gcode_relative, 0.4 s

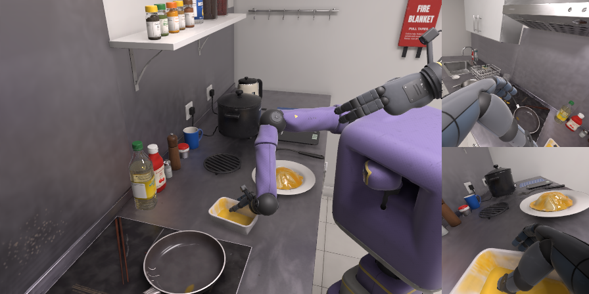R 500 -343 29, 51 -58 -63, -82 -54 -17, 58, tips 17 3 106, 26 77 107, 7 77 107. L 459 75 553, 15 -77 -62, -97 -22 4, 83, tips 17 11 104, 26 -92 107, 7 -92 107. Camera 961 486 784, -38 -79 -47, -90 44 -2

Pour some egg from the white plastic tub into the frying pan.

T1 G91 G1 X0.1 Y0.4 Z-1.1 A0.0 B0.0 C0.0 S45.5
T1 M100 (thumb) 0.0 5.0 0.0
T1 M100 (index) 0.0 -5.9 0.0
T1 M100 (middle) 0.0 -5.9 0.0
